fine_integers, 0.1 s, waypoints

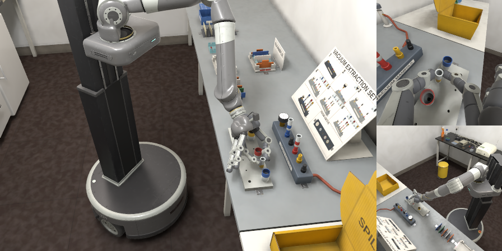R 752 -61 71, 74 -38 -55, -45 -89 2, 14, tips 0 -21 176, 30 125 157, 0 17 179, -30 125 157. Base. Camera 1005 -917 1006, -42 62 -67, 84 54 -3
75189,-6067,7149,25137,-5779,13365,1448,0,-2061,17623,3034,12459,15666,0,1717,17877,-3034,12472,15692,0,0,0

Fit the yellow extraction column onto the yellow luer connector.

76033,-5531,9149,25159,-5728,13378,9,0,-461,16923,3034,11759,16266,0,-883,16577,-3034,11772,16292,-12,0,7
